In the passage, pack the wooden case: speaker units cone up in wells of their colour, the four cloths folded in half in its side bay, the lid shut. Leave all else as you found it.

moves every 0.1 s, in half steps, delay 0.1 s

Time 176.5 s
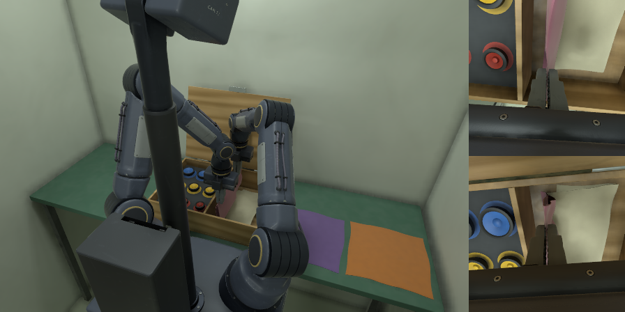C532 R504681501495600502594506467002e528587434 L489681458494600502594506467002e447563435

R520526491502500508500 L520526491503500507500
R520526491504500509500 L520526491503500507500
R522524490504500509500 L521526489504500509500
R522522490504500509500 L523524489504500509500
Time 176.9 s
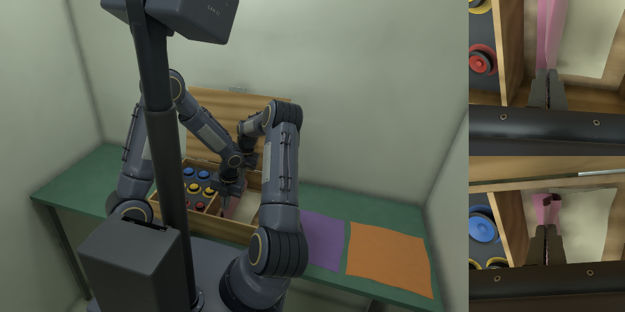C532 R508687500489599504594512467002e534587434 L493687457489599504594511467002e457566436

R522520490504500509500 L522522490504500509500
R525520490505500510500 L522520490504500509500
R525520490504500512500 L525520490504500512500
R525520490503500511500 L525520490504500512500
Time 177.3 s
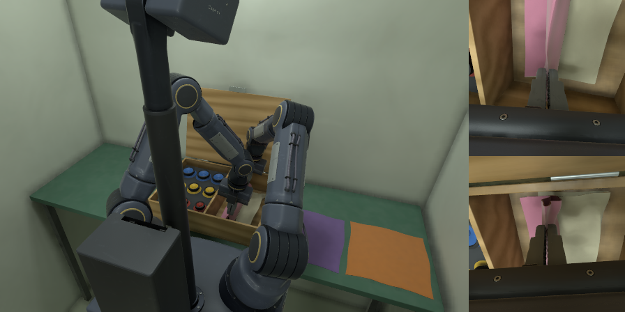C532 R513691498482598507593519468002e541588433 L498691455482598506593519468002e467570434

R525520490503500511500 L525520490504500509500
R526518488505500510500 L525518490504500509500
R526516488504500509500 L526516488504500509500
R525512490504500509500 L526514488504500509500
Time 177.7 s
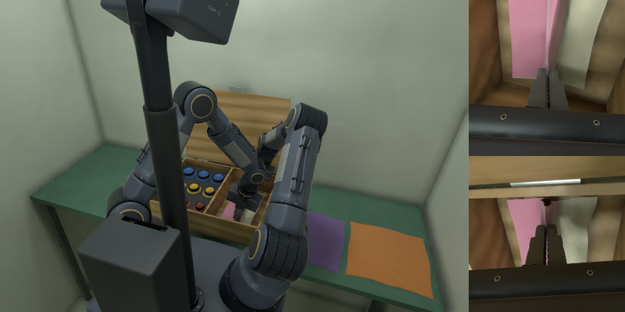C532 R519695496474596509591527469002e550590432 L504695453474596509591527469002e477575432

R522512490502500508500 L522512490502500508500
R517510492503500507500 L517510492503500507500
R511508493502500504500 L511508493
L505504496
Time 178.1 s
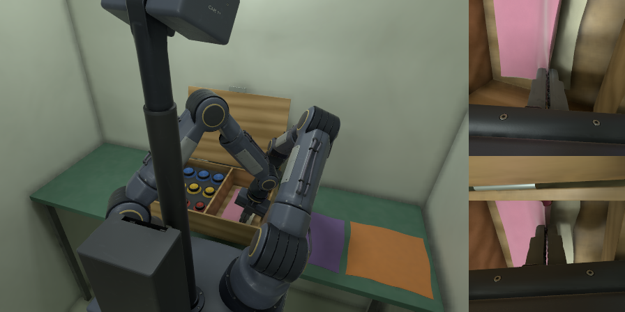C532 R524698494469594511589533469002e557591431 L509698451468594511589533469002e484579430

hold
hold
hold
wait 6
R500500500500500500518 L501502498499500502518
